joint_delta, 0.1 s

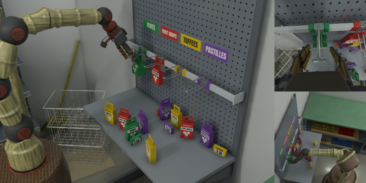R joints -43 -10 31 79 -5 50 10, 508 418 308, 41 29 -87, 58 -82 0, 71. Torso joints 16. Base. Camera 604 -994 924, -4 86 -51, 100 3 -4

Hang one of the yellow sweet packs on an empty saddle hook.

R502469496523511520479502 B500500500
